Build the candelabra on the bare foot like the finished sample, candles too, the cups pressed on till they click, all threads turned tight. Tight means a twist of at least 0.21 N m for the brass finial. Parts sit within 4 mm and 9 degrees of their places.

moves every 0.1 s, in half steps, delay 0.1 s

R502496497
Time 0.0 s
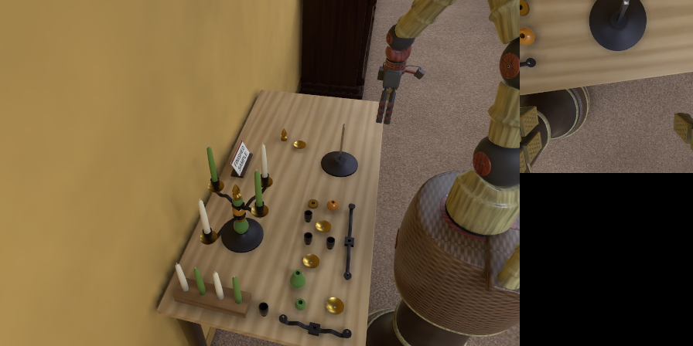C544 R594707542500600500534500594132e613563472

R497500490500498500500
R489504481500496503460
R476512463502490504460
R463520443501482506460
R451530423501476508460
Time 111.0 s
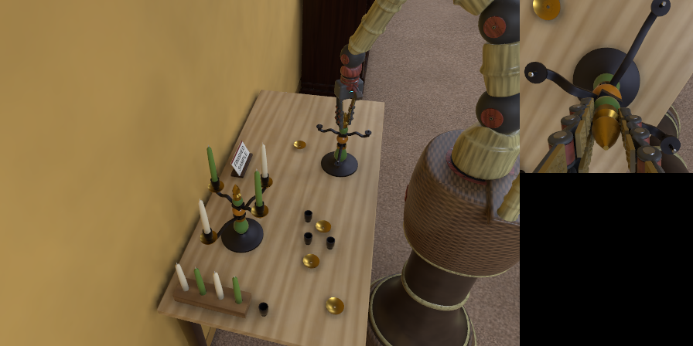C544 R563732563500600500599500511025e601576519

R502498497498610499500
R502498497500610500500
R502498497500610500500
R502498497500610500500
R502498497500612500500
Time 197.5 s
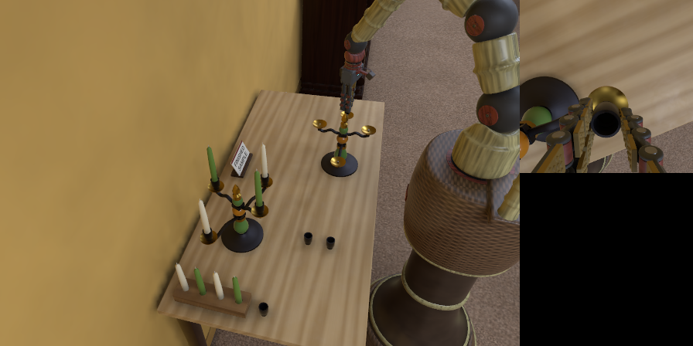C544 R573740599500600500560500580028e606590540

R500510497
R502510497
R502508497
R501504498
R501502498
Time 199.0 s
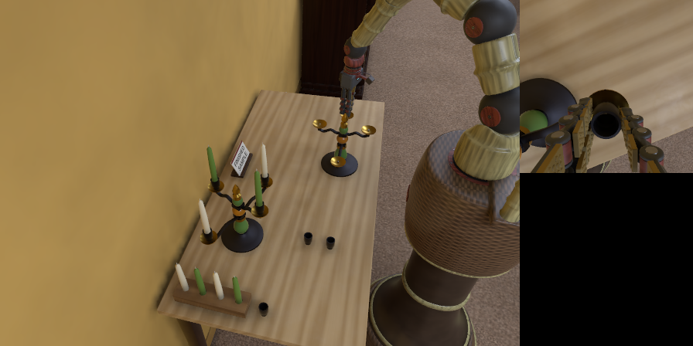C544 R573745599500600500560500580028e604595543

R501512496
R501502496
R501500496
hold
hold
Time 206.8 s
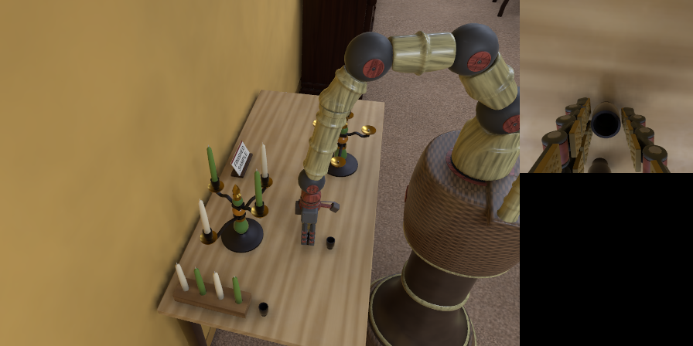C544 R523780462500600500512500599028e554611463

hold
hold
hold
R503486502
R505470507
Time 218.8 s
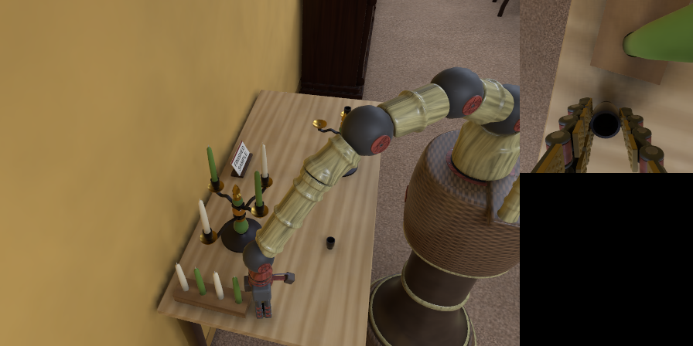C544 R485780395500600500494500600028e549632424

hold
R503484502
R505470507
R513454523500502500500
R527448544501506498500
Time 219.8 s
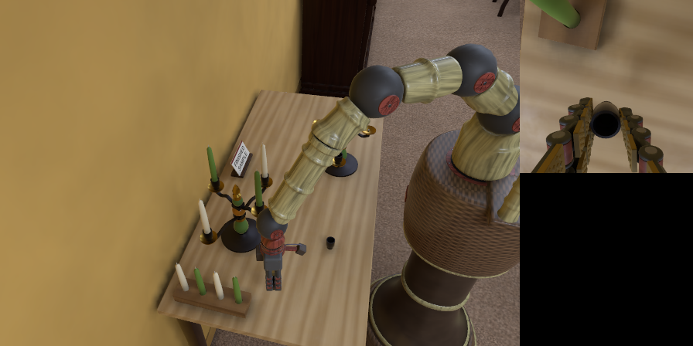C544 R496765419499600499502501600028e554609438

R549466602501510498500
R548464604501510498500
R548466604501510498500
R545466604501510498500
R544466606501512498500
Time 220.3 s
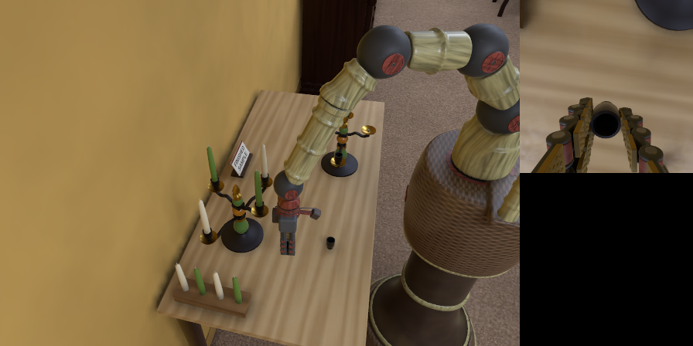C544 R508757446500600499511501599028e560597454

R541466606503512500500
R540464608503510500500
R538464606501510498500
R537466608501510498500
R536466610501510498500
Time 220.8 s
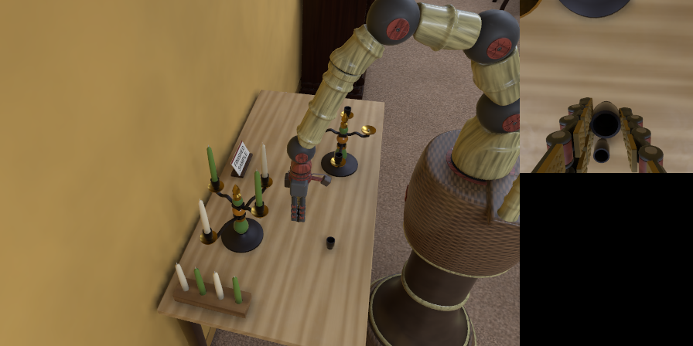C544 R517749473500600499521501598028e567587471

R533466610501510498500
R533466610501510498500
R530466610503510500500
R527464611503512500500
R526466612501512498500
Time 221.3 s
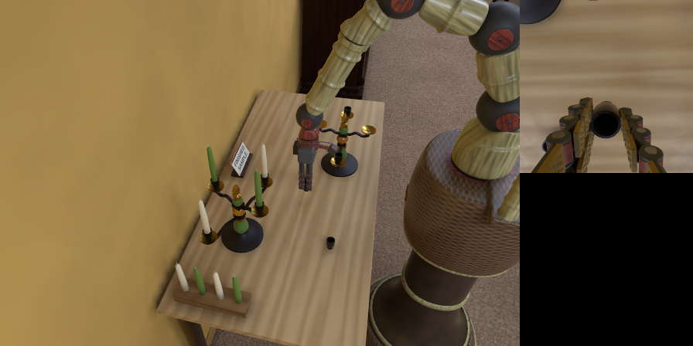C544 R525741502500600499530501595028e575581488

R525466614501510498500
R522466614503510500500
R521464613503510500500
R521464613503510500500
R518466613500510500500
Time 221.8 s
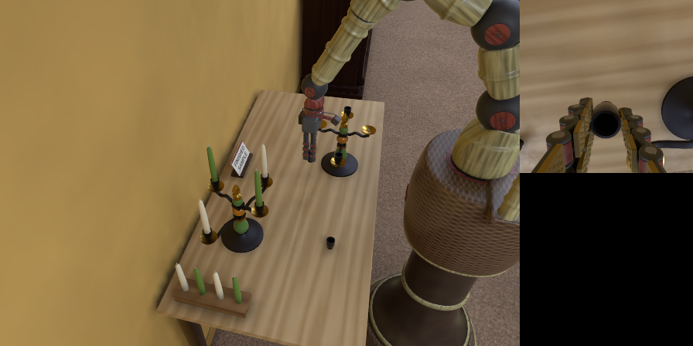C544 R530733530500600499539501592028e583578502

R515466614500510500500
R513468610503510500500
R511470603503510500500
R509474586503508500500
R508482567501506498500
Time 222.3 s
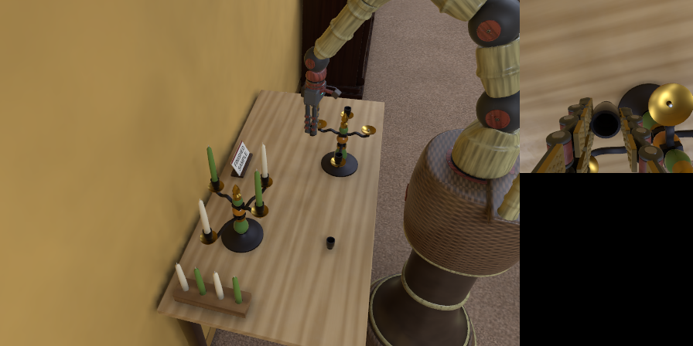C544 R532727555500600499546501589028e588579514

R505490542
R503494522502502501500
R501494508
hold
hold
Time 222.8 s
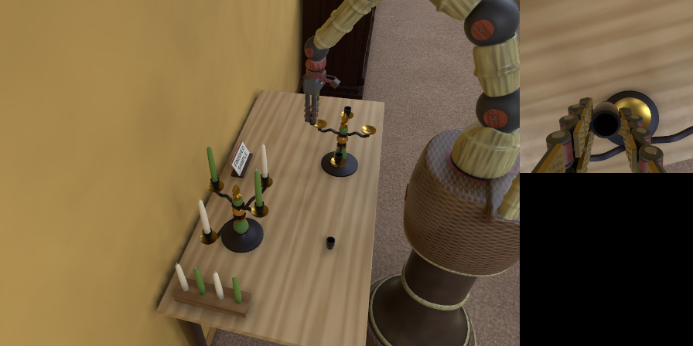C544 R533725564500600499548501588028e589580517

hold
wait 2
R501496496
R501496493
hold
hold
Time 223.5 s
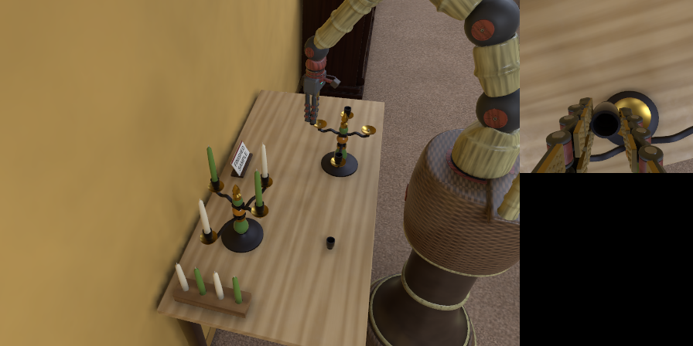C544 R533725564500600500548501588028e588580517

hold
R513498506
R529498512
R538500517
R536500518
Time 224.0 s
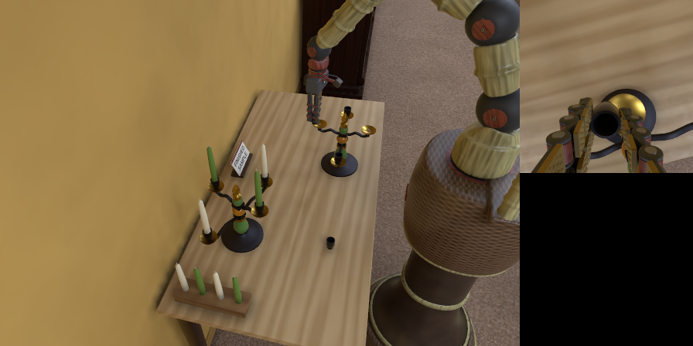C544 R538726567499600499548501588028e591580518

R526504513501500498500
R513504506
R506506499
R502508497
R502510497
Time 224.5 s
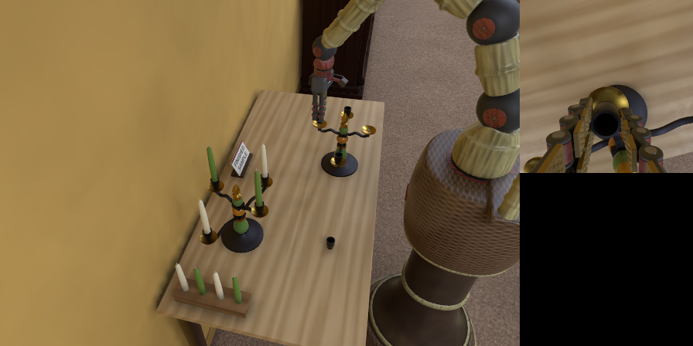C544 R540728568500600500548500588028e591581520

R502510497
R502508497
R501506498
R500500497
hold
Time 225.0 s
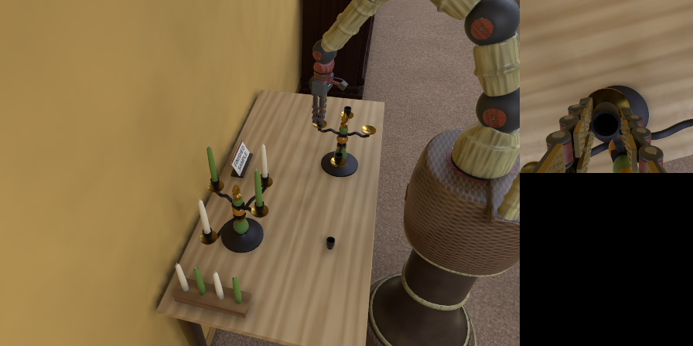C544 R540731568500600500548500588028e590582521

hold
R501506498
R501512498
R502520497
R502528497
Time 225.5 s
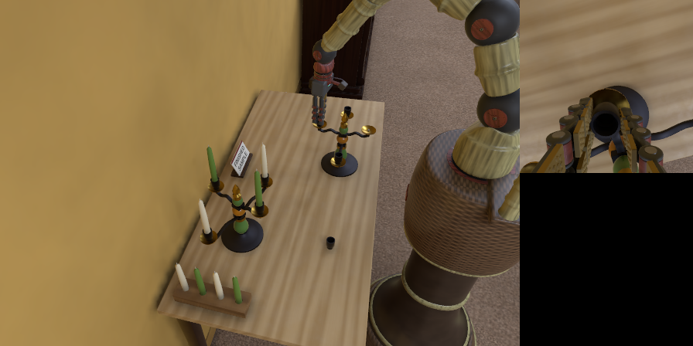C544 R540731568500600500548500588028e590583521

R502532497
R500536497
hold
hold
R502510497
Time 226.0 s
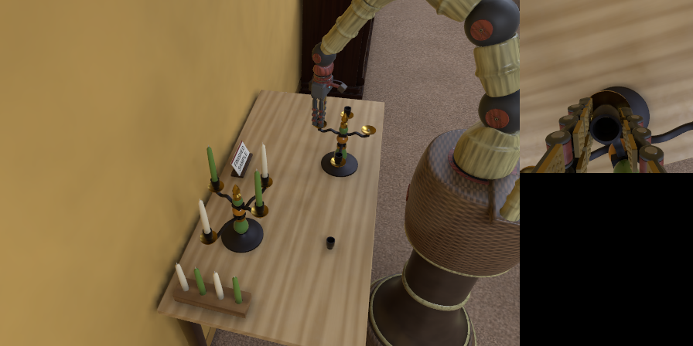C544 R540734568501600500548500588028e589585522

R502500497
hold
R502498497
hold
hold
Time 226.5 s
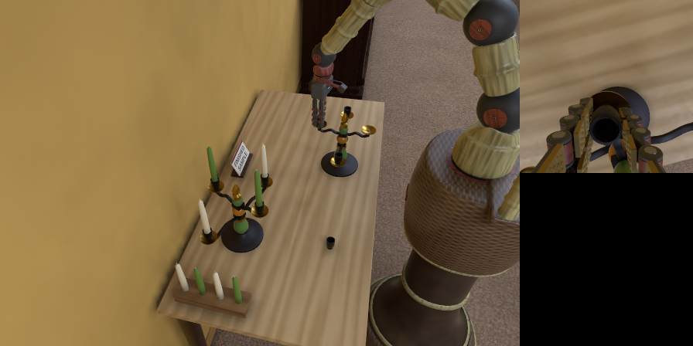C544 R540734568500600500548500588027e589584522

R501494496
R501490496
hold
hold
R501490498500500500516
hold
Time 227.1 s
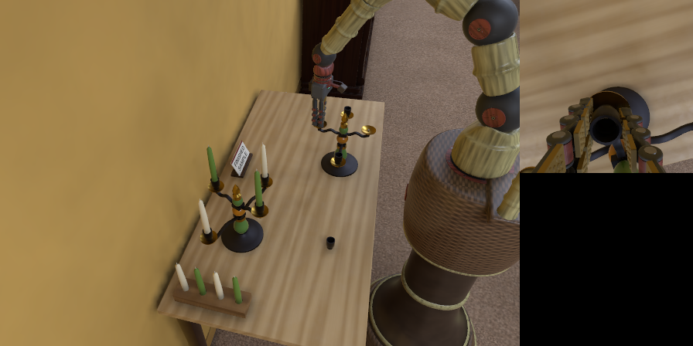C544 R540734568501600500548500588027e589584521

hold
hold
R502496497
hold
hold
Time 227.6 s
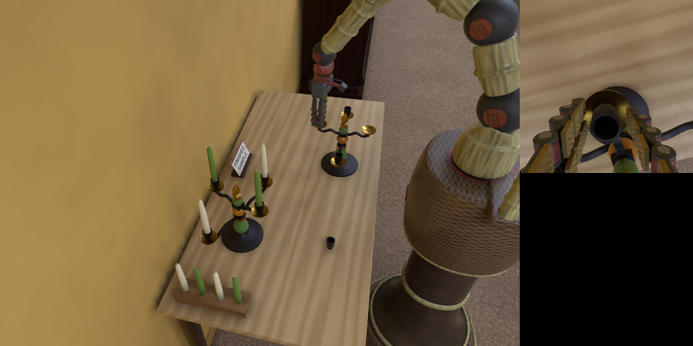C544 R540733568500600500548500588043e590584521

hold
R501490496
R501476496
R502452494
R502426491
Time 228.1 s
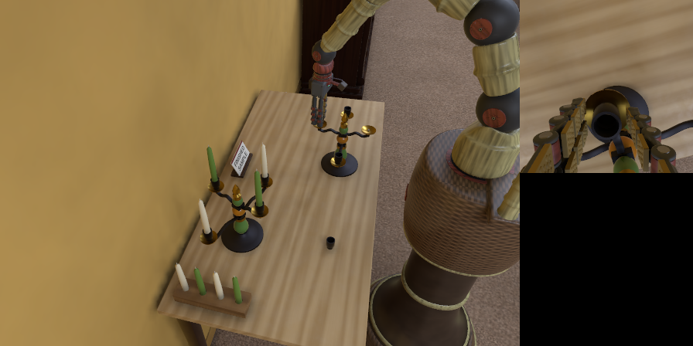C544 R540729568500600500548500588043e591581520

R501420473500498500503
R501436447500494500500
R501468417500492500500
R499496398500490500500
R501520386498490499500
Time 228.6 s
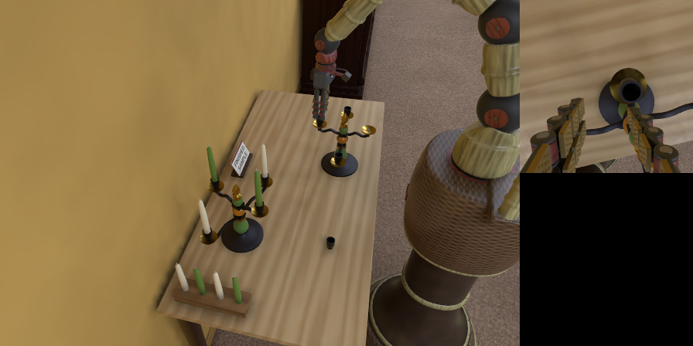C544 R540717550500600501542499591046e596570508

R501532386498488499500
R502538387497488500500
R501538389499488502500
R504538388499488502500
R502540390499488502500
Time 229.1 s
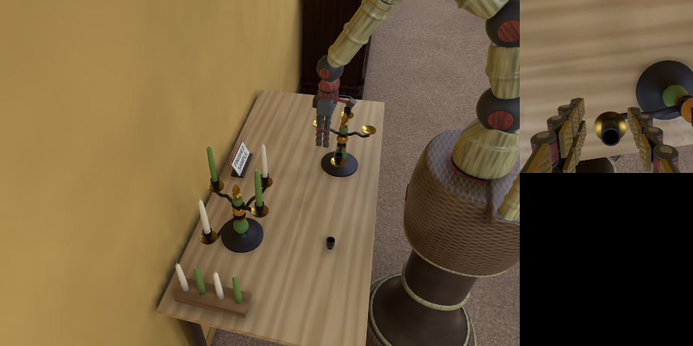C544 R541727524500600501534499594046e592570496

R501546392497490500500
R500552396497490500500
R501558399499490502500
R504564401499490502500
R504566401497490500500
